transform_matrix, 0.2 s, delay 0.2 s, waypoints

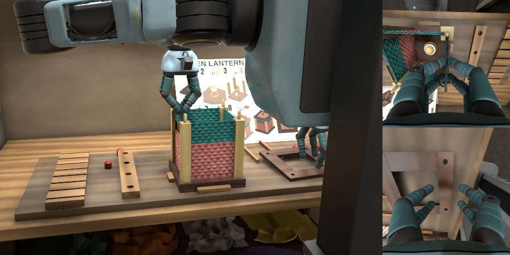R 350 -114 69, 2 0 -100, -98 -19 -2, 46, tips 19 -31 131, 19 31 131, -19 31 131, -19 -31 131. L 379 229 203, 0 0 -100, -8 100 0, 0, tips 18 8 130, 19 -6 130, -19 -7 131, -19 7 131. Base. Camera -502 333 414, 95 -14 -28, -15 -99 0
right matrix: 0.187 -0.982 0.022 0.350 -0.982 -0.187 0.002 -0.114 0.002 -0.023 -1.000 0.069; gripper: 0.046; thumb: 0.019 -0.031 0.131; index: 0.019 0.031 0.131; middle: -0.019 0.031 0.131; ring: -0.019 -0.031 0.131
left matrix: -0.997 -0.081 0.002 0.379 -0.081 0.997 0.003 0.229 -0.002 0.003 -1.000 0.203; gripper: 0.000; thumb: 0.018 0.008 0.130; index: 0.019 -0.006 0.130; middle: -0.019 -0.007 0.131; ring: -0.019 0.007 0.131
base: 0.000 0.000 0.000

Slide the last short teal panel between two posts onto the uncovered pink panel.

right matrix: 0.187 -0.982 0.022 0.350 -0.982 -0.187 0.002 -0.113 0.002 -0.022 -1.000 0.069
left matrix: -0.997 -0.081 0.004 0.379 -0.081 0.997 -0.001 0.229 -0.004 -0.001 -1.000 0.175; thumb: 0.018 -0.004 0.124; index: 0.019 0.014 0.118; middle: -0.019 0.013 0.118; ring: -0.019 -0.015 0.118
